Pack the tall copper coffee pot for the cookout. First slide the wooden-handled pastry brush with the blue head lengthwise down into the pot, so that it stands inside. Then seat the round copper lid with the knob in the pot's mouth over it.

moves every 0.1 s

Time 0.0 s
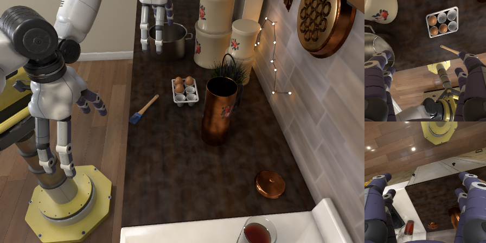C548 R422650368500600500516500599202t529383735i529616735m471616735r471384735e332595297 L474641505500600500484500401202t529617735i529383734m471383734r471617734e409587600

hold
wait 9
R500498500 L500498500
R500491500e501493500 L500491500e501493501
R500483500e501485499 L500483500e502485501
R500476500e500479500 L500476500e502479501
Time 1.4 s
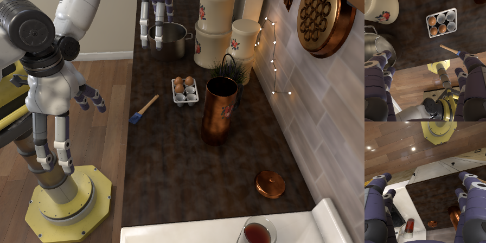C548 R422645368500600500516500599202t529383735i529616735m471616735r471384735e332592297 L474635506500600500484500401202t529617735i529383734m471383734r471617734e409583600

R499474500e501478501 L499474500e501478499
R500476500e500479501 L500476500e501479500
R500478500e501480501 L500479500e501480500
R500480500e501481500 L500480500e501480500
R500481500e501481500 L500481500e501480500
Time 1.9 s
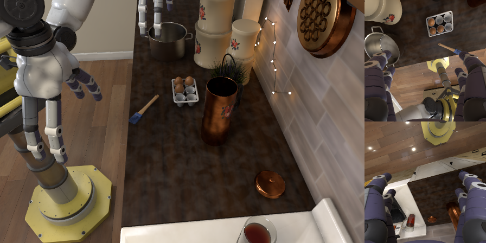C548 R422632368500600500516500599202t529383735i529616735m471616735r471384735e333580297 L474623505500600500484500401202t529617735i529383734m471383734r471617734e410571600

R500481500e501481500 L500481500e501481500
R500482500e501482499 L500483500e501482501
R500486500e501484498 L500487500e502483502
L500494500e502492502
hold
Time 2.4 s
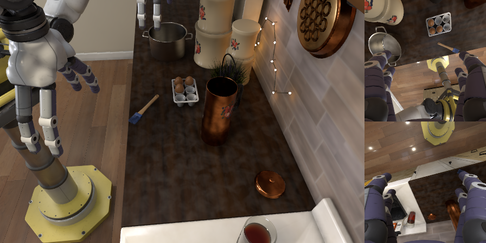C548 R422625368500600500517500599202t529383735i529616735m471616735r471384735e333572297 L474616505500600500484500401202t529617735i529383734m471383734r471617734e411563600

R501501500
hold
hold
hold
R500500500
L500500501
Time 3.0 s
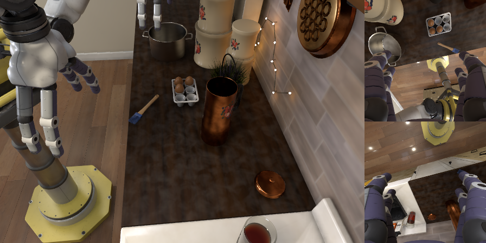C548 R422625368500600500516500599202t529383735i529616735m471616735r471384735e333572297 L474616506500600500484500401202t529617735i529383734m471383734r471617734e411563600

L500500502500499500500
L500501503499499500500
L500501503499498500500
L500501505499498500500
L500500505499498500500
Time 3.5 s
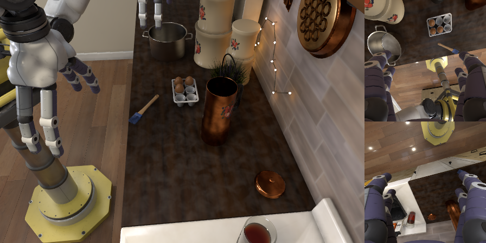C548 R422625368500600500516500599202t529383735i529616735m471616735r471384735e333572297 L474617507500600498487498401202t529617735i529383734m471383734r471617734e410565602

L499500506499497500500e496503505
L499501507499497501500e495503506
L500501507498497501500e496505507
L500502508498496500500e496506508
L499502509498496500500e495507509
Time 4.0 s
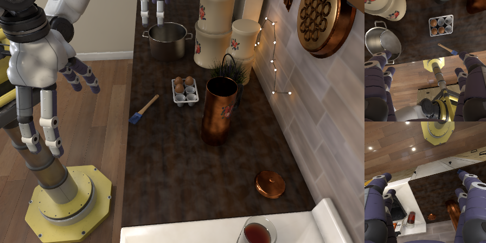C548 R422625368500600500516500599202t529383735i529616735m471616735r471384735e333572297 L473617511499600495494495400202t529617735i529383734m471383734r471617734e408568606

L499502509498496501500e495508509
L499503509498495501500e496509509
L499504509498495501500e496510510
L499504510497495501500e496510511
L499504510497495501500e495511511
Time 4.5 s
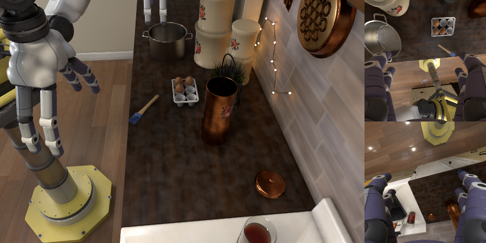C548 R422625368500600500516500599202t529383735i529616735m471616735r471384735e333572297 L473619516499599490502490401202t529617735i529383734m471383734r471617734e406574613

L499504510497495501500e496512511
L499506509497495502500e496512510
L498505509497494502500e496513510
L498506509497494502500e497515511
L498507509497495502500e497515511
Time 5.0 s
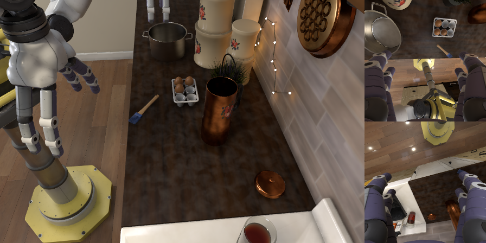C548 R422625368500600500516500599202t529383735i529616735m471616735r471384735e333572297 L472622521497598481515482403202t529617735i529383734m471383734r471617734e403582619

L498508508497495502500
L498508507497494503500
L498508506497494503500
L498509505496495503500
L498509504496495503500
